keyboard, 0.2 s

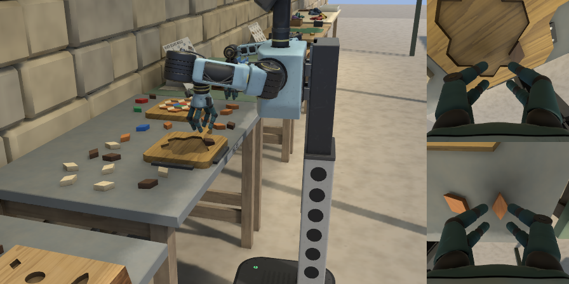R 85 602 2267, 0 100 -1, 28 0 96, 31, tips 19 -23 131, 19 23 131, -19 23 131, -19 -24 131. L -49 563 1671, 0 100 1, 74 0 67, 32, tips 19 24 131, 19 -24 131, -19 -24 131, -19 24 131. Base. Camera 672, 0 35 94, 100 1 0

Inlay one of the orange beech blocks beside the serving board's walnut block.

R> f1 w1 x1 L> a24 r2 s50 x1
